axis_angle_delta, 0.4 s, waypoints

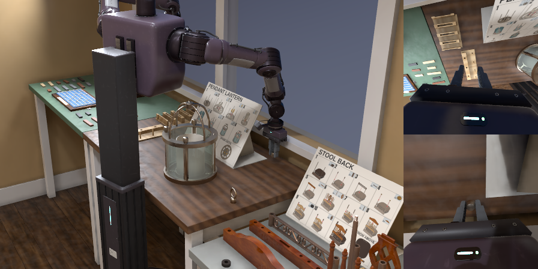R 545 -260 46, 0 0 -100, 26 97 0, 22. L 503 326 366, 0 0 -100, -49 -87 0, 32. Base. Camera -1203 -1419 990, 68 62 -38, 67 -74 0

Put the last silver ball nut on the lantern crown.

right position: -0.1 0.0 16.2; rotation: 0.20 0.97 -0.15 0.3; gripper: 0.0
left position: -0.1 -0.1 0.0
base: 0.0 0.0 0.0
